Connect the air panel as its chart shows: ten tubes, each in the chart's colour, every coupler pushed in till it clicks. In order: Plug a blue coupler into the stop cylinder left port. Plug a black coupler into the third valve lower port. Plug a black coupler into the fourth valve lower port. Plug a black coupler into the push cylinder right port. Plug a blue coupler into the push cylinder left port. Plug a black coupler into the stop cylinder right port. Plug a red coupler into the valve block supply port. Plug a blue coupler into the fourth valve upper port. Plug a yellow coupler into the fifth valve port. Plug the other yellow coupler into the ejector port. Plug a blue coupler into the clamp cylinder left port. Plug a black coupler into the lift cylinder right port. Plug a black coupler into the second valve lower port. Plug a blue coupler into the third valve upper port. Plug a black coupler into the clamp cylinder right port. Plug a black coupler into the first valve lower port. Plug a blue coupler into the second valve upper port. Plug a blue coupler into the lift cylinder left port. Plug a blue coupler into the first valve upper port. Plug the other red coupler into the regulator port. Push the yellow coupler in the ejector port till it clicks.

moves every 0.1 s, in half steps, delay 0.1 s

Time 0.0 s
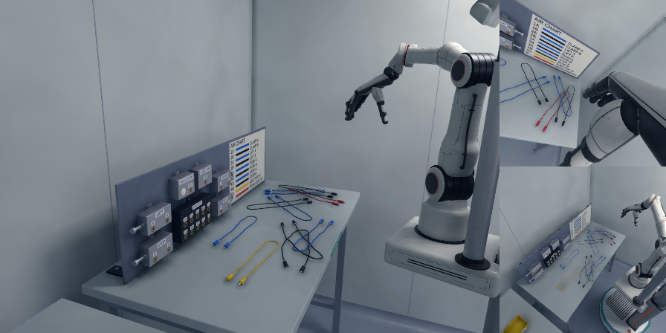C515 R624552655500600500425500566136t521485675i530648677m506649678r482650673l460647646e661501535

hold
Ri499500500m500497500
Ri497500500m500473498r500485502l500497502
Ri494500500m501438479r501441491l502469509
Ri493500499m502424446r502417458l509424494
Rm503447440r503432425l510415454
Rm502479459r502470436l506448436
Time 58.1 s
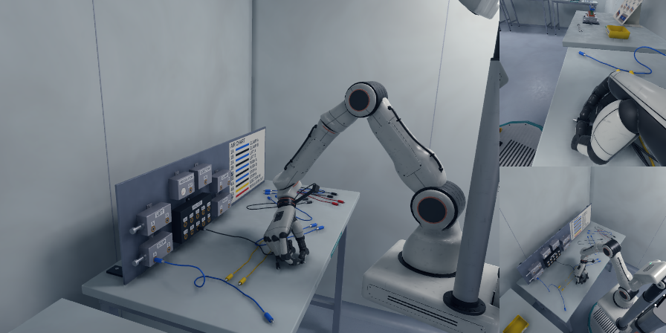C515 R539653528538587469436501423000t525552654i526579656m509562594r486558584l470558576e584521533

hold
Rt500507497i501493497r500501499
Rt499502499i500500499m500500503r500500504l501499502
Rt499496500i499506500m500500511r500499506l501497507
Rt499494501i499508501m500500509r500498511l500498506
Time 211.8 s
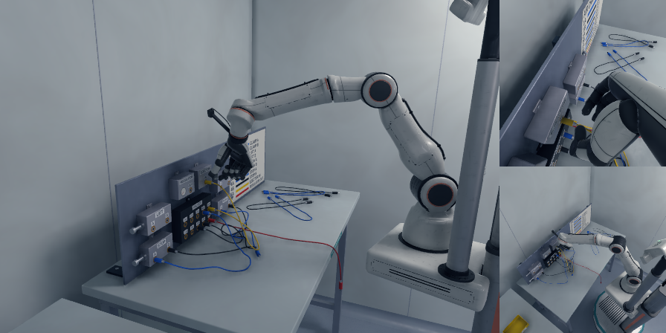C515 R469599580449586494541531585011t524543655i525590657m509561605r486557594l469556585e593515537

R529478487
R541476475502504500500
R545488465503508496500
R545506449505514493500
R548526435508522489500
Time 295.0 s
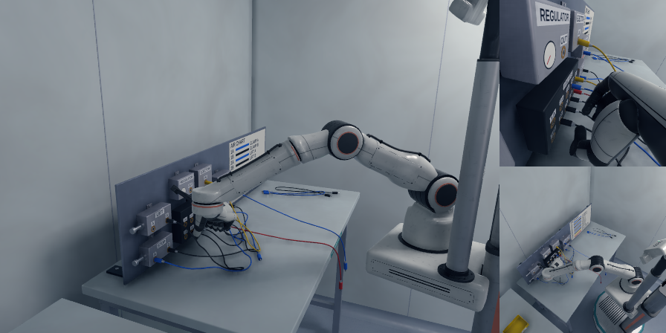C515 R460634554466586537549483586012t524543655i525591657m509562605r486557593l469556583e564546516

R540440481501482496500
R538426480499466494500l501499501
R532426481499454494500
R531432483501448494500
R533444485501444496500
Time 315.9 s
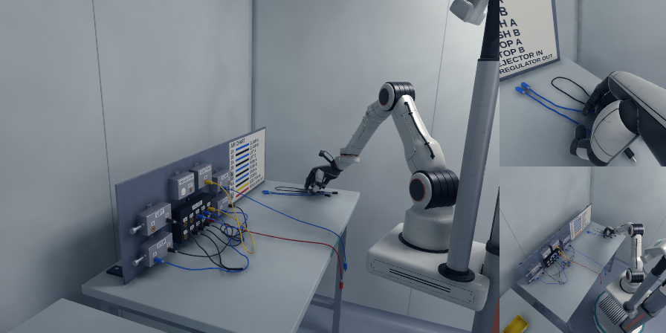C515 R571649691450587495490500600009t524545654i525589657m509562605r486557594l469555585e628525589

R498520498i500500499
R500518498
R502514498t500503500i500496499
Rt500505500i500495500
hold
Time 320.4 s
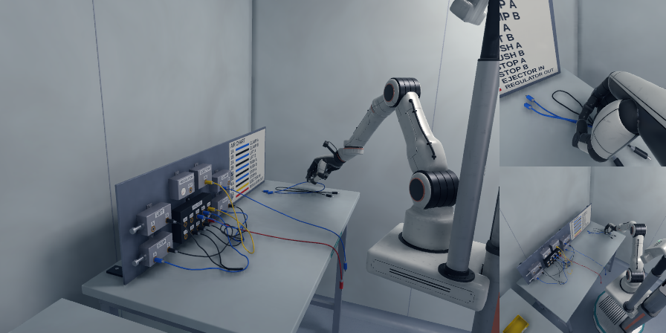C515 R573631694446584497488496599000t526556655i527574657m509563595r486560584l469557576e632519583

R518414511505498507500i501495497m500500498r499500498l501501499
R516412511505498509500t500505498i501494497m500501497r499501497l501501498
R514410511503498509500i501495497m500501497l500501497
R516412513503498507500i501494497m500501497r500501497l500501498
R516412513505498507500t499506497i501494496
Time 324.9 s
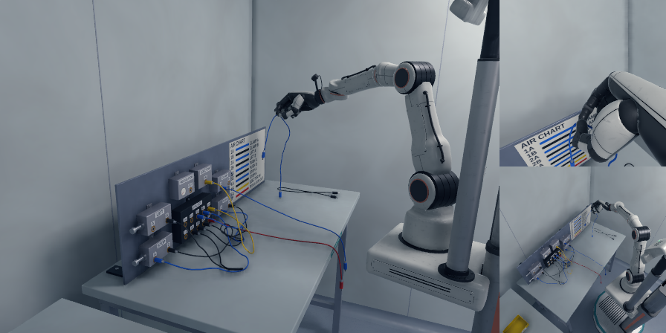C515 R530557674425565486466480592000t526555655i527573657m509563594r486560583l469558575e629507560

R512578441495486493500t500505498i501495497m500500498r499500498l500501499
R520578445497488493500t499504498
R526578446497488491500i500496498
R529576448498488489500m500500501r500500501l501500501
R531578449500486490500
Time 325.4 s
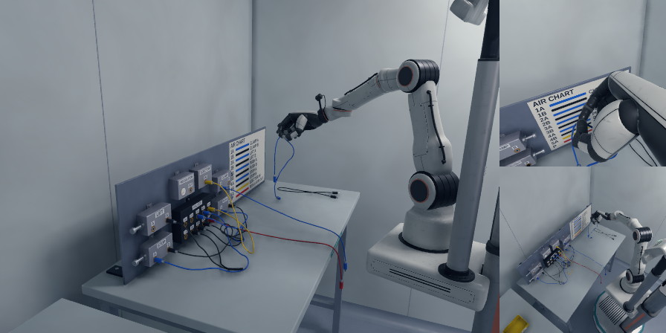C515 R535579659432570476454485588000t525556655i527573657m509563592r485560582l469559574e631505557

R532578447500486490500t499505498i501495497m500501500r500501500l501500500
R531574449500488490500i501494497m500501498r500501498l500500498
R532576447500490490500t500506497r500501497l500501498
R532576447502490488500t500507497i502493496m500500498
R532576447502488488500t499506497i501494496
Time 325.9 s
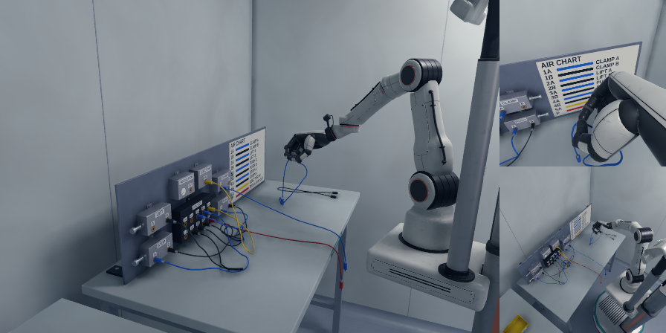C515 R544601644442576471445489583000t526556655i527573657m509564590r486561580l469559573e632505555

R534576447502488490500l501500499
R534576447502490490500r500501499
R534576445500490488500m500501499
R534572445500490490500t499504498i501495497m500501500
R536572443502490490500t499505498
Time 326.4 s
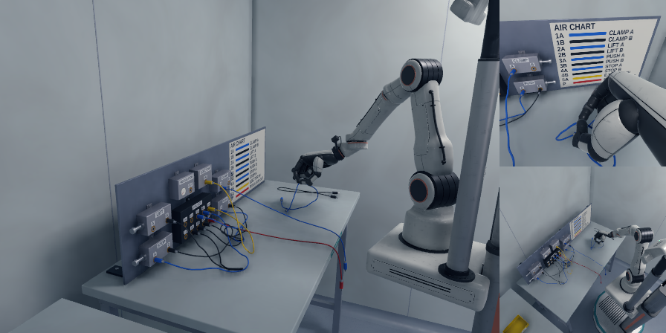C515 R554622629452581467436493577000t525556655i527573657m509564589r486561580l469559572e632505556

R538572442502490490500m500500501
R540568442502492490500t499504498m500499502r500499501l501499501
R543566440500492490500t499503498i501496497m500499503r500499503l501499503
R541562440500492490500m500499504r500499503
R536558447499494492500
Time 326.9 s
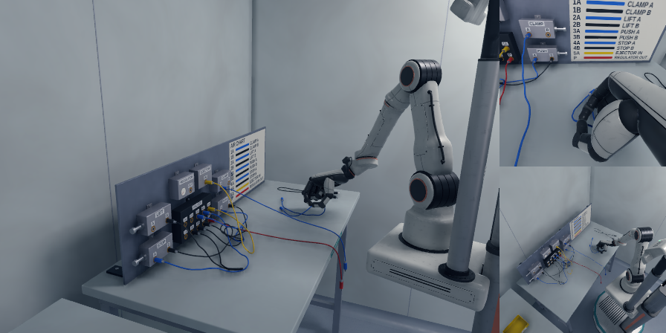C515 R565642613462585465430498572000t525556655i527574657m509563592r486560582l470558575e633506558

R527550460499496494500r500499501l500499501
R519542471i501496498
R511530484500498498500m500500501
R506516491l501500501
R503504496r499500501
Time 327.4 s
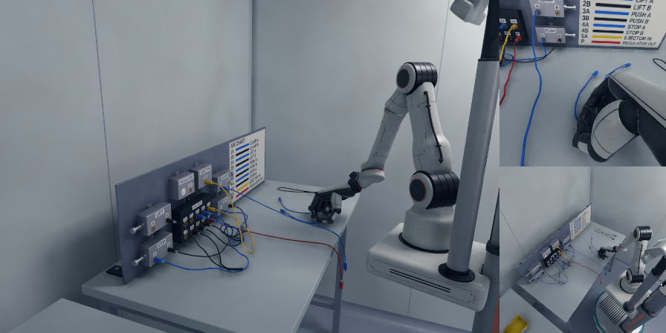C515 R570652606464586464429500570000t525556655i527574657m509563594r486559583l469557576e632508563

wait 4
R500500500
hold
hold
hold
Rt499502498i500498498m500500502r500500501l501500501
Rt499496499i499505499m500500503r500500503l501499502
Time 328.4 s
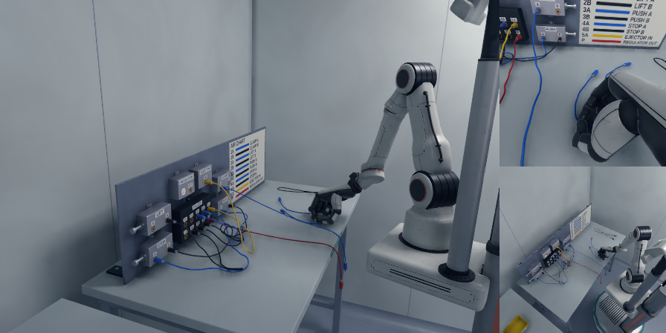C515 R570652606465586464429500570000t525555655i527574657m509563595r485559585l469557577e632508563

Rt499490500i498514500m500500503l500499502
Rt499488501i498516501m500497507r500500503l500499502
Rm500498506r500500503l500500502
Rt500496500i499504500m500499505r500500503l501500502
Rr500500503l501500502
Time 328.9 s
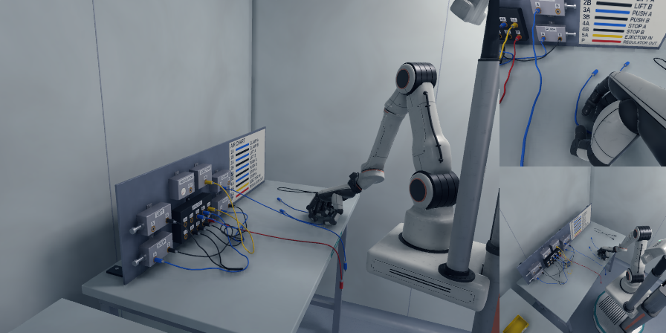C515 R570652606465586464429500570011t524543655i524590657m509560603r486559590l469556581e632508563

Rm499501502r500500503l500500502
Rr500499502l500500502
Rr500499502l500500502
Rm500501501l501500502
Rr500499501
R500492500r500499501l501499501
R500480500
R502468500
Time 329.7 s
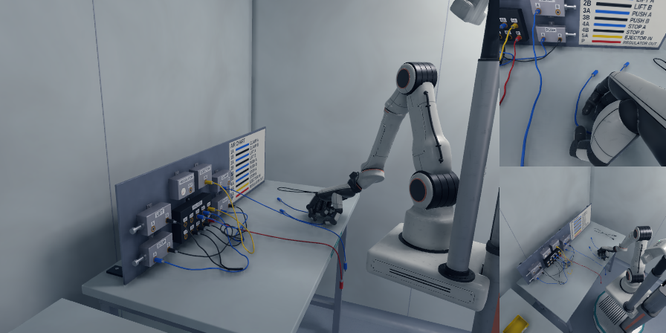C515 R570650606465586464429500570012t524543655i524591657m509562605r486557594l470555585e632507562

R502460500
R500462498
R500466498
R500476500
R500488500
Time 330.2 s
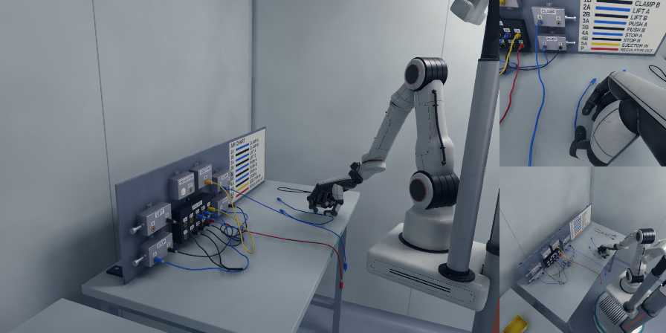C515 R570641606465587465429500570012t524543655i524591657m509562605r486557594l470555585e635504552

hold
hold
B500499500
B502493500
B505482500
B509469500
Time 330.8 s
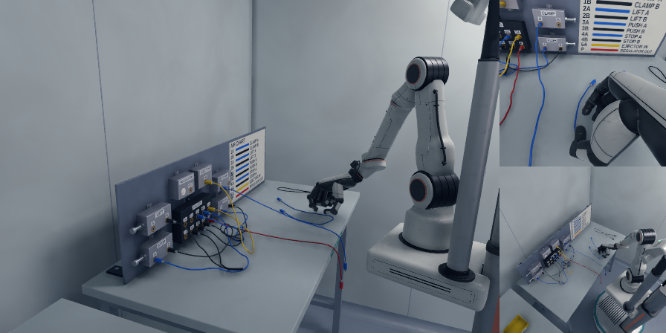C515 R571641608465587464429500570012t524543655i524591657m509562605r486557594l470555585e636503555

B512457500
B514449500
B516444500
B517441499
B516443499
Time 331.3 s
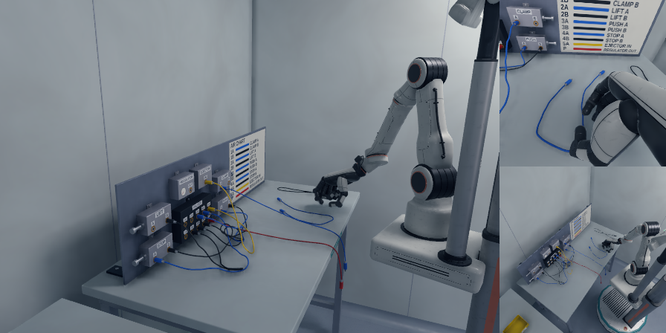C515 R583641633465587464429500570012t524543655i524591657m509562605r486557594l470555585e649503582

B515447500
B513454500
B510463500
B507475500
B504489500
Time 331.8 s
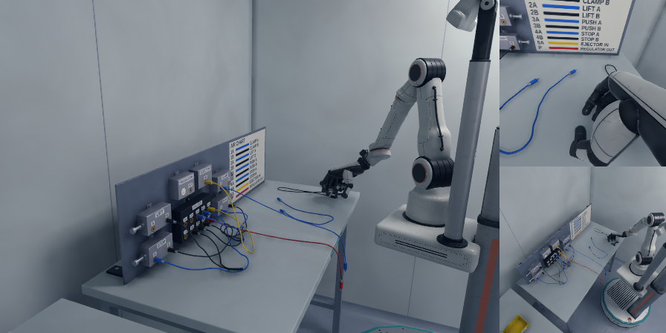C515 R595641657465586464429500570012t524543655i524591657m509562605r486557594l470555585e659504603

hold
hold
hold
hold
hold
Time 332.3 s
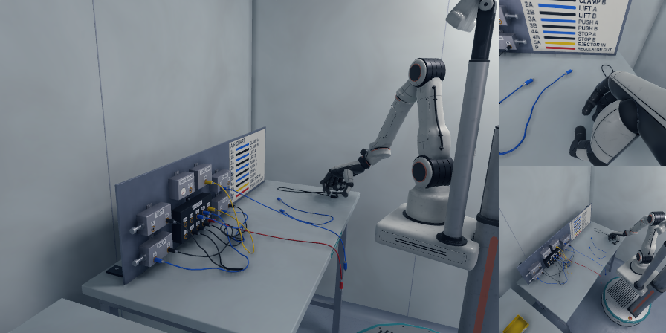C515 R595641658465586464429500570012t524543655i524591657m509562605r486557594l470555585e659504604

hold
R499498504500492500500
R496498511500484500500
R493498517500474500500
R492496521502466500500
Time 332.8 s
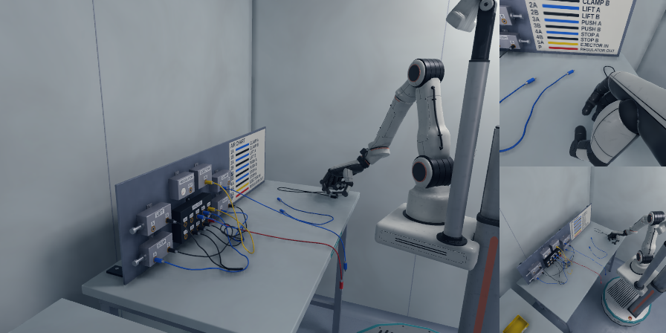C515 R594641659468587461423500564012t524543655i524591657m509562605r486557594l470555585e658505608

R493496527502458500500
R493498531500452502500
R492498535498446502500
R494498535500444500500
R494496535500444500500
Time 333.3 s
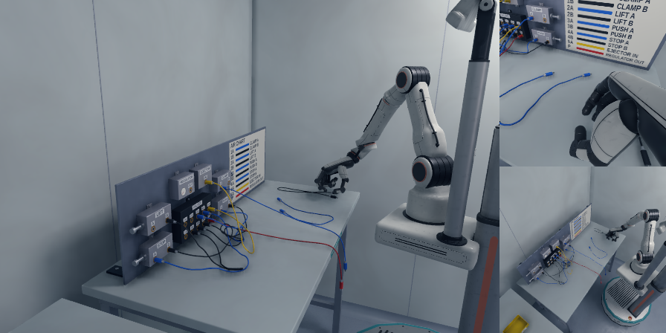C515 R593640667488587452403499523012t524543655i524591657m509562605r486557594l470555585e653514627

R492496533498444500500
R492498533500444500500
R494498534500444500500
R494496534498444500500
R492496533498442500500
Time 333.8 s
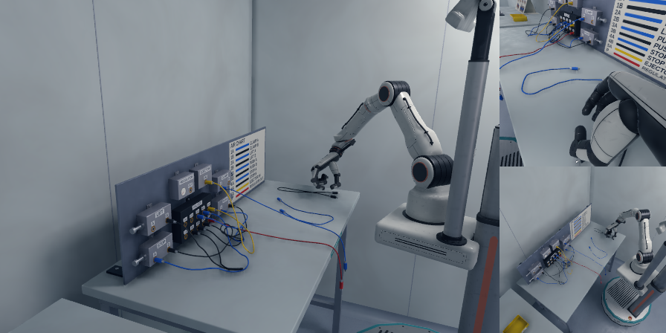C515 R593640677515587453405500469012t524543655i524591657m509562605r486557594l470555585e642530643

R493498531500444500500
R493498529500446500500
R494498525500452500500
R495498519500460498500
R497502516498468498500
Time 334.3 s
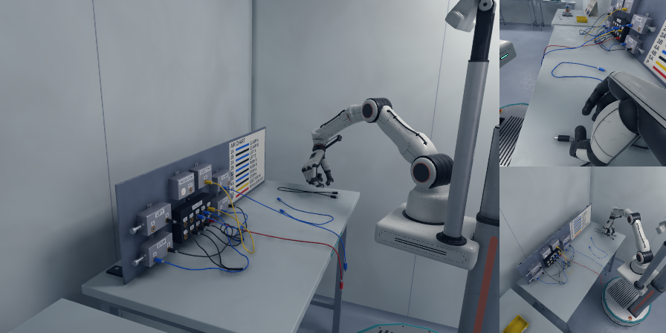C515 R592639687536587466431500427012t524543655i524591657m509562605r486557594l470555585e631547650

R498506512498476500500
R499516506500484500500
R498520502500490500500
R500514498
R500504498
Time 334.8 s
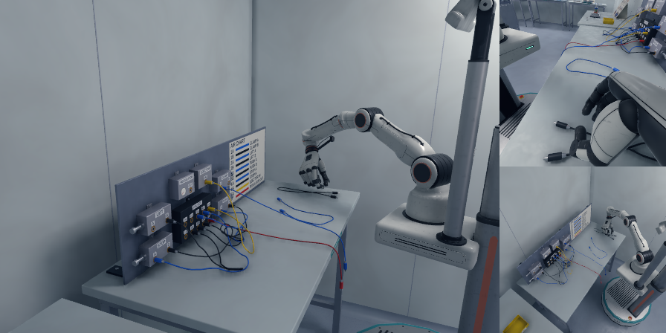C515 R592643690542587472445500416012t524543655i524591657m509562605r486557594l470555585e627554653

hold
hold
R515502486t500501499i500498499
R529506473t501503499i501496498m500500499r500500498l500501498
R534512467502500500500t500501500i500499499m500500501r500500499l500501500
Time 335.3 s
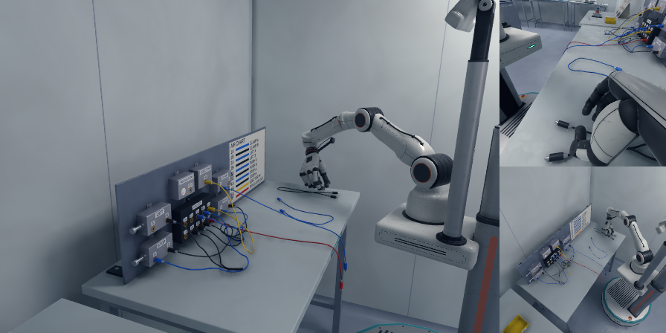C515 R595644687542587472445500416010t524544654i525589656m509562605r486557594l470555584e628550651

R531516473t500503499i500497499m500500499r500500498l500500499
R521522481t501505498i501495498m500500496r500500496l501501496
R512524488t500506498i501493498l501501496
R505524493t500498501i500501501m500501503r500500503l500500502
R503522496t499496502m500500503r500500503l500499504
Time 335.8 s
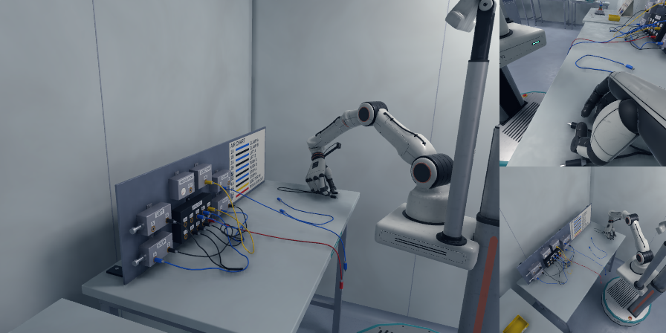C515 R600650683542587473445500416002t525549653i526584655m509561602r486557590l470556581e630547650

R500518498m500500503r500500503l500500503
R501518496t498498504i500498501m500500501r500500501l501500501
Rt497502504i500496501
R501516494i500495500
Rt496500504i500494500
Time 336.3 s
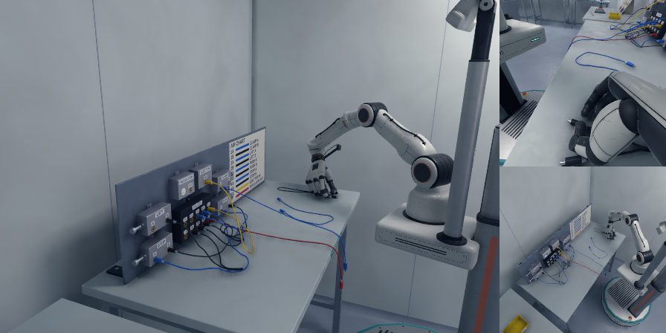C515 R600651684542587474445501416001t529551651i525584657m509561605r486557594l470556585e629548651

Ri501494500
Rt495497505i501495500
Ri501494499
R503512494t495496506i500495500
Rt495497506i500499500
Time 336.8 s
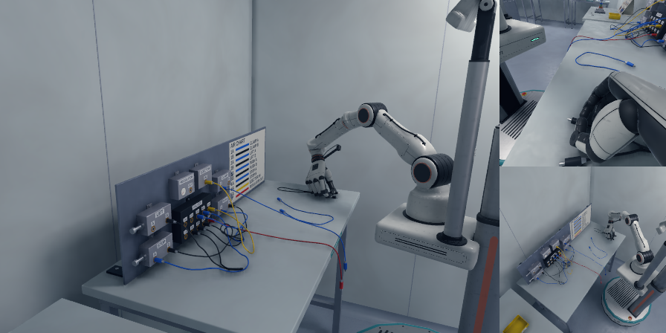C515 R599652683541587474445501416000t529556649i526578658m509561605r486557594l470556585e629548650

hold
Rt495497505
Rt495497505
Rt495497505
hold
Rt495497505
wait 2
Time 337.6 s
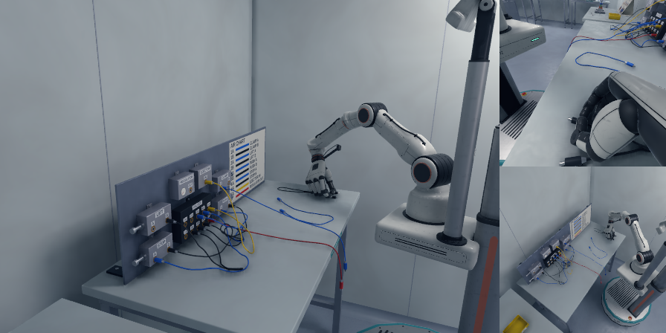C515 R599652683541587474445501416000t529558649i526579658m509562605r486557594l470556585e629548651

Rt495494505i500496498
Rt496497503i501493496m500500497r500501497l500500497
Rt496500502i502490494m500499495r500500496
Rt496502502i502490494r500500496l501500496
Ri502490494m500500495r500500496l501501496
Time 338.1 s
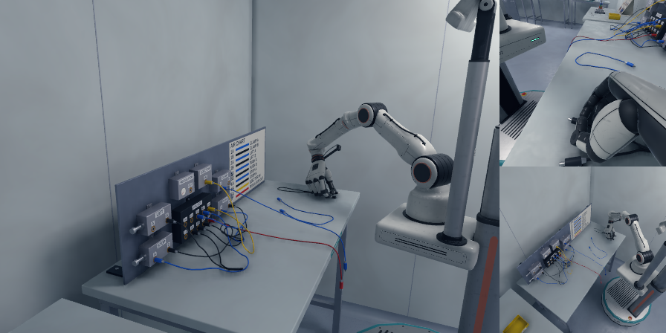C515 R599652683541587474445501416000t529558649i526578658m509561601r486557590l470556582e629548651

Rt496500503m500500495r500500496
Rr500501496l501501497
Rm500500496r500501496l500501497
Rm500500496r500501496l500501497
Rm500500496r499501496l500501497
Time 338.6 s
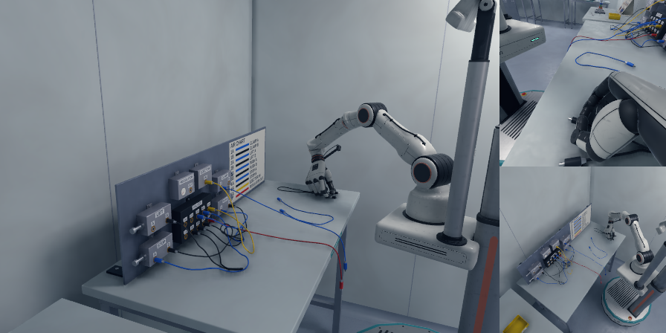C515 R599652683541587474445501416000t530559648i526578658m509561595r486558584l470558576e629548650

Rm500501497l500501497
Rm500501497r499502498
R505510497
R502506498t495496504i501495496m500500503r500500502l501499502
R500500498500500500500t495489506i500505498m500499509r501496505l501498505
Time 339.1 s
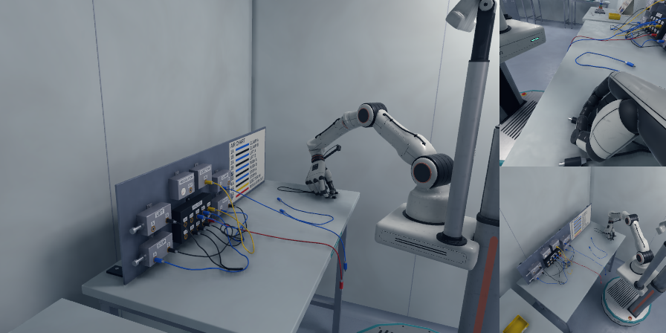C515 R599652683541587474445501416000t530559648i526578658m509562590r486559581l469559573e629548651

R500498498t495486506i499511499m500500512r500498508l500499507
R502496500t495485505i498512500r500499506l500499505
R502494498t495486505m499501507r500499505
R502494498t495489504m499500503r500500503l500500502
R502490502500508500500t499498501m500500502r500500503l500500502
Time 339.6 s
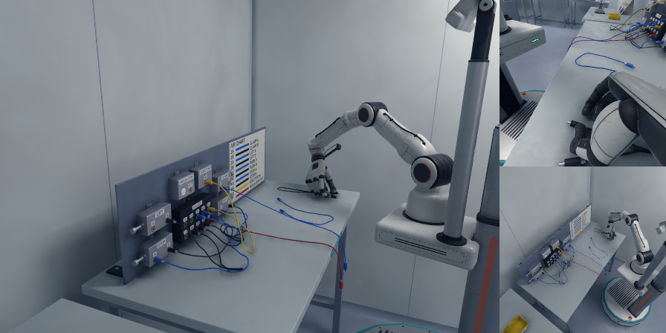C515 R599651683541587474445501416013t524542655i525590656m509562604r486556590l469557581e630547650

R501490506500518500500t501502499m500500501l500500502
R501490508500524500500t501504499r500501502l501500502
R500490510500528500500l501499502
R500490512500530500500
R500490512498528502500
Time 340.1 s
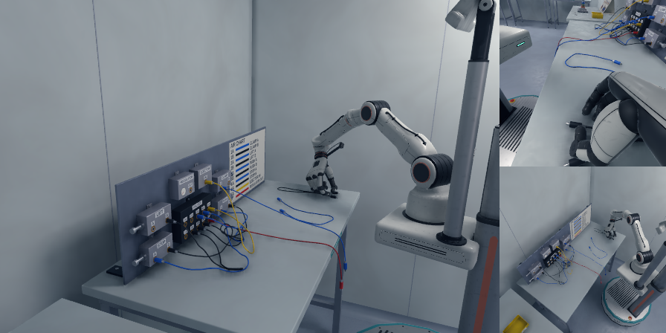C515 R599648685536587466430501429012t524543655i525591656m509562605r486557593l470556584e635545651

R500490510500524502500
R501492506500520500500
R502494502500512500500
hold
hold
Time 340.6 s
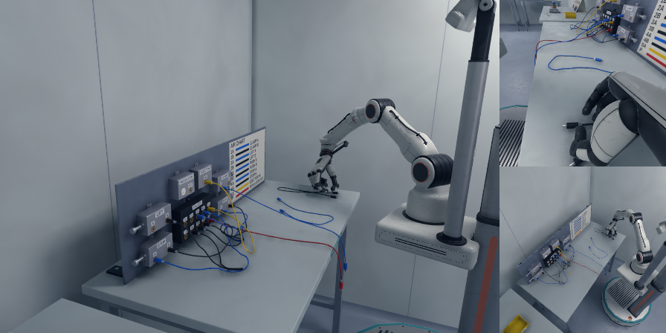C515 R598646687529587459418500443012t524543655i525591656m509562605r486557594l470556584e638543652

hold
R509512483500498500500
R517522472500496500500
R514524480
R505520493
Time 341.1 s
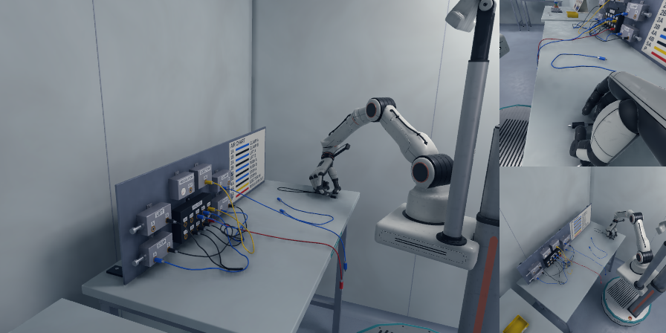C515 R601650683529587460419500441012t524543655i525591656m509562605r486557594l470556584e638542651

R502518498
R500514498t500502500i500497500
Rt500504500i500495500
hold
Ri501495500
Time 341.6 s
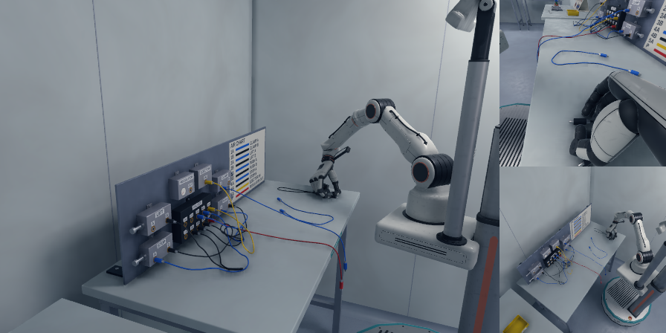C515 R601653684530587460419500441007t525546654i525587656m509562605r486557594l470556584e638544652

Rt499502500i500495500
Rt499502500
Rt499503500i500495500
Rt499503500
Rt499504500i500496500
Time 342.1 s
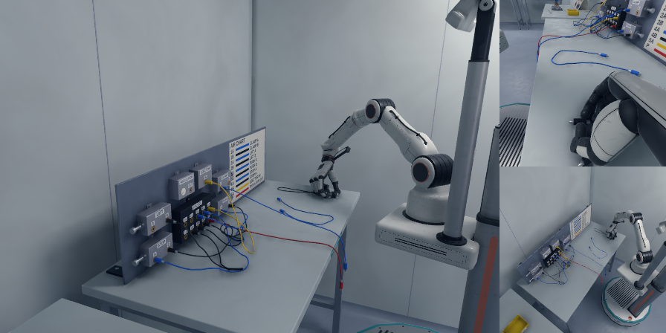C515 R601653684530587460419500441001t525549654i526581656m509562605r486557594l470556584e638544652

Rt499500500i500499500
Rt500504499i501496498m500500498r500500498l500500498
Rt500507497i502492496m500499495r500500496l501500496
Rt500509497i501491496r500500496l501501496
Rm500500495r500500496l501501496
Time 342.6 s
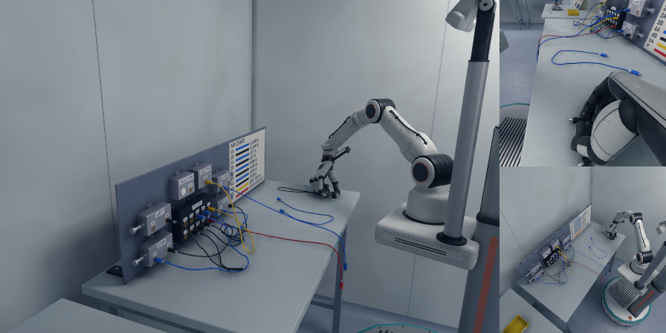C515 R601653684529587460419500441000t526550654i526578655m509561601r486557590l470556581e638544652

Ri501493497m500500495r500500496l501501497
Rr500501496l500501497
Rt500509497i501492497m500500496r500501496l500501497
Rm500500496r500501496l500501497
hold
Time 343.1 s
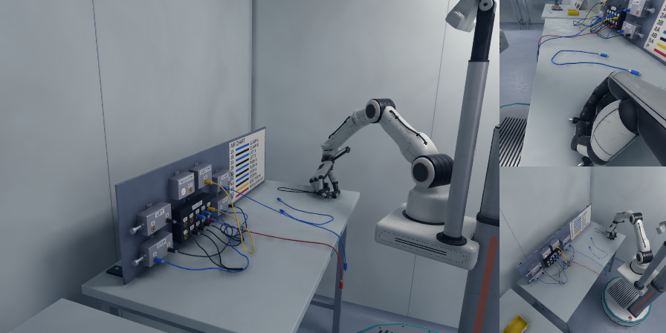C515 R601653684530587460419500441000t526551654i526578656m509561594r486558584l470558576e638544652

Rm500501496r499501497l500501497
hold
R503500496t500511495i502490495m500502498r499502498
R501488496t501517492i503485492
R499474496500502500500t501518491i503484491r500502499
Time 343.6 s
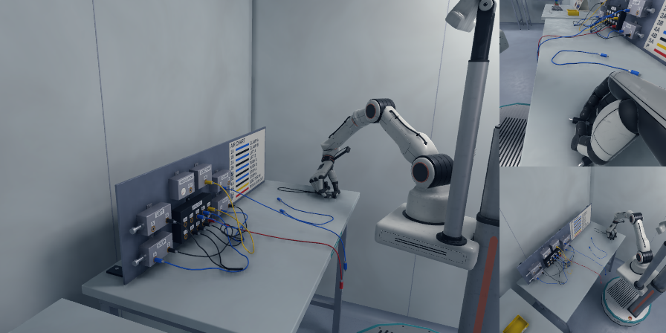C515 R601652683530587460419500441000t525551655i526577656m509563590r486560580l469559573e638543652

R489454492500508500500t501514493i503487493m500501499r500502498
R478440488500516500500t500509496i500491496m500501498l500501499
R461426481500524502500t500508496i497492496
R450416473500532502500
R441408467499538504500t501510495i501490494m500500501
